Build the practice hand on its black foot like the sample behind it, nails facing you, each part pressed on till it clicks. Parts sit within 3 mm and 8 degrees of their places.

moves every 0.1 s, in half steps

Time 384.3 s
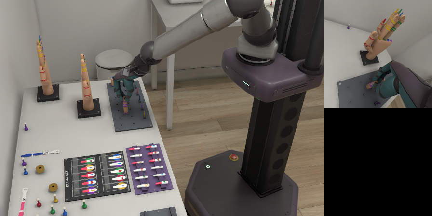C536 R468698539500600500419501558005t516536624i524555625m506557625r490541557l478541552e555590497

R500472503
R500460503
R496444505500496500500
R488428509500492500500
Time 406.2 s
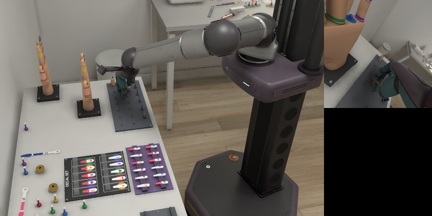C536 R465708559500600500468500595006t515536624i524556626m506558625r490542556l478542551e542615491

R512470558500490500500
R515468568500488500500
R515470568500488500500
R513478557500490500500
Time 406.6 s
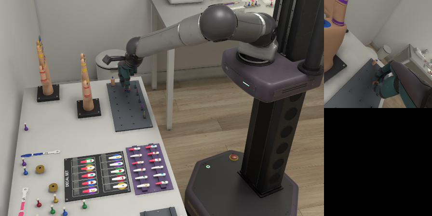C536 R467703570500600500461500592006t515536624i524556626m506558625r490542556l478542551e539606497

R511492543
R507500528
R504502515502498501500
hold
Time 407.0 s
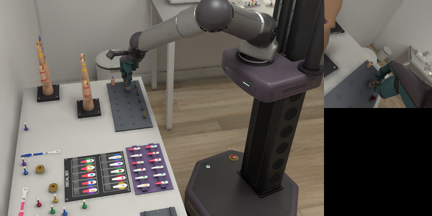C536 R468702576500600500459500591006t515536624i524556626m506558625r490542556l478542551e536602501

R502500501
hold
hold
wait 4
R499502502
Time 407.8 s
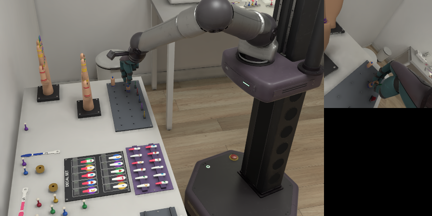C536 R468702576500600501458499591006t515536624i524556626m506558625r490542556l478542551e536602501

R499504502
R499508502
R502510501
R502510501
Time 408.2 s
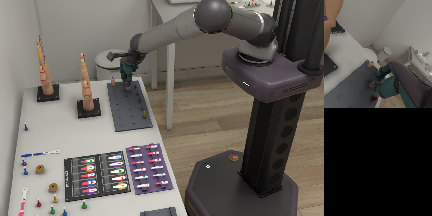C536 R468703576500600501458499591006t515536624i524556626m506558625r490542556l478542551e536603501

R502510501
hold
hold
hold
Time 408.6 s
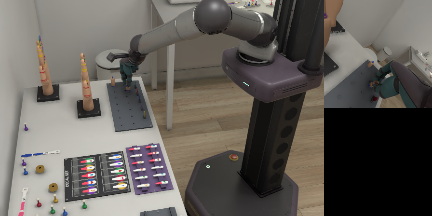C536 R468704576500600501458499591006t515536624i524556626m506558625r490542556l478542551e535604500

R502510501498500499500t501513496i499492497m500494498r500501500
R502516501497502498500t502521492i498488495m499491496
R502520501t503523490i497487494m499489495
R503524500t503524490
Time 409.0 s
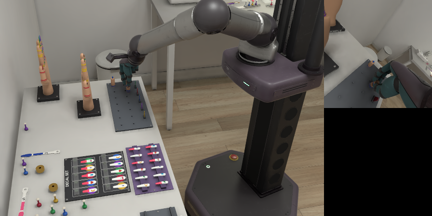C536 R468705575501600500459500591004t514537623i525554625m505557624r490543556l478542551e534604501

R504524498498500499500i496489496
R504522498i497488495m500489495
R504522498
hold
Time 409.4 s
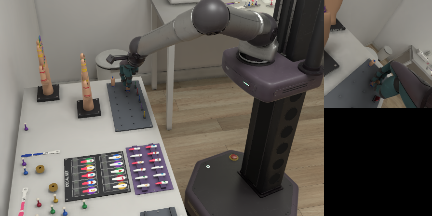C536 R468706575500600500459500591002t515538623i525553625m505558625r490543556l478542551e534605501

hold
hold
hold
R503510502
R503504502
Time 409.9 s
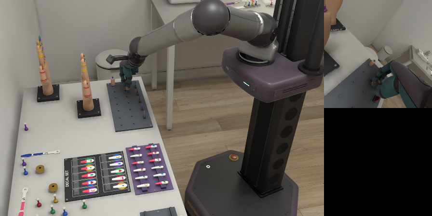C536 R468706575501600500459500591002t515538623i525552625m505558625r490543556l478542551e534605501

R503502502
R503500502
hold
hold
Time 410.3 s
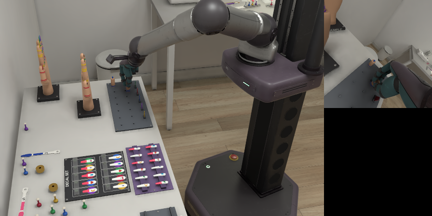C536 R468706575501600500459501591002t515539623i525553625m505559625r490543556l478542551e534604501

hold
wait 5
Rm500486493
hold
hold
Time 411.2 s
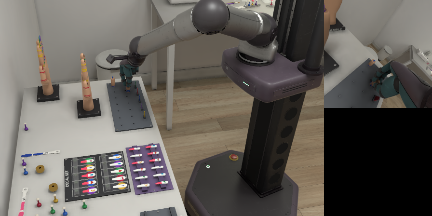C536 R468706575501600499459501591002t514539623i525553625m504559625r490543556l478542551e534604501

Rt503516494i497492497m501489495
Rt501505498i499497499m501496498
Rt500499500i500501500m500501500
Rt500497500i500503500m499503500
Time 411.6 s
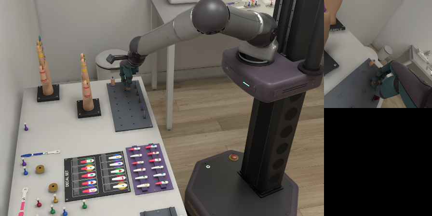C536 R468706575501600499459501591005t515537623i526554625m505560626r490543556l478542551e534604501

Rt500495500i500505500m499505500
Rt500493501i499510500m501505500r500499502l500498504
Rt500495501i499510500m502505500r500498506l500499503
Ri498506500m502501500r500499505l501498506
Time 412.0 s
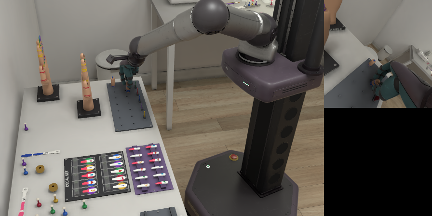C536 R468707575501600499459501591019t514531624i525564625m505566625r490541560l478540554e534604501

Ri499501501m501499500l501499504
Rr500500502l500500503
Ri500499500r500500502l500500502
Rm500499500r500500502
Rr500500502
Rl501500501
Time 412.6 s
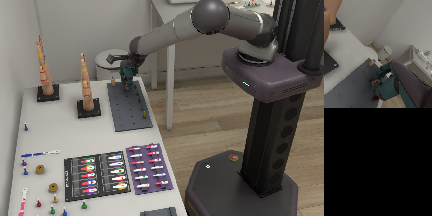C536 R468706575501600499459501591018t515530624i524564625m506564625r490541565l479539559e534604501

hold
R500496503r500499501
R501492506502502501500
R502490507502504501500r500499501
hold
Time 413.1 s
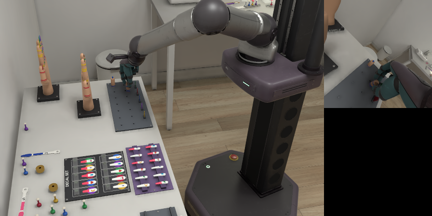C536 R468705576501600500460500592018t515530624i524564625m506563625r490540566l479539559e534604501

R502496504
hold
hold
Rt500503501i500495500m500495500
hold
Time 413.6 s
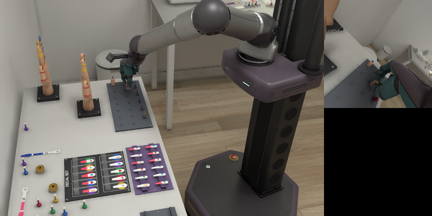C536 R468705576501600500461500592015t515531624i524561625m506561626r490540566l479539559e534604501

Rt500504500i500495500m500494500
Rt500506500i500495500m500494500
Rt500506500i500495500m500494500
Rt501500500m500499500
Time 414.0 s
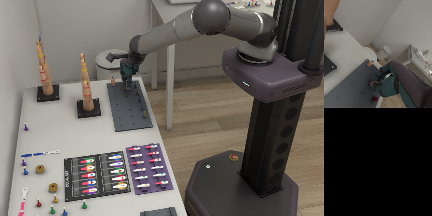C536 R468705576501600500461500592008t515534626i524557626m506556627r490540566l479539559e534604501

Rt501505498i499498499m500498498
Rt501511496i499497498m500496497r500500498l500500498
Rt501513496m500495497r500500497
Rt501509497m500496498l501500497
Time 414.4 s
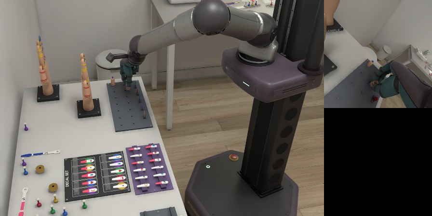C536 R468705576501600500461500592007t515535624i524557625m506556625r490540564l479539558e534604501

Rr500500497
Rr500500497l501501498
Rt500508498l500500498
Rr500500497l500500498
hold
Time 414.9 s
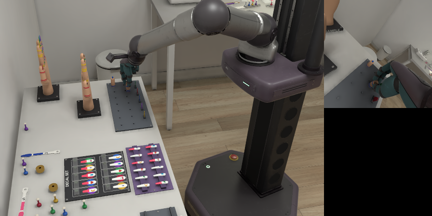C536 R468705576501600500461500592007t515535624i524557625m506556625r490540560l479540554e534604501

Rr500501497l500501498
hold
Ri499495498r500501498l500501498
R502496501t500509497r500501498
R502492501l500501499
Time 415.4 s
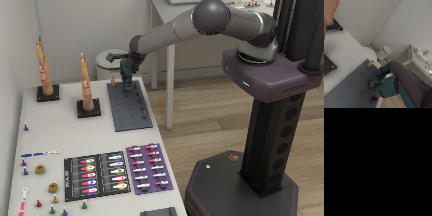C536 R468705576501600500461500592007t515535624i524557625m506556625r490541557l478541552e534604501

R502486501r500501499l500501499
R500482503
R498478503
R491470508500498500500t501509497r499502499
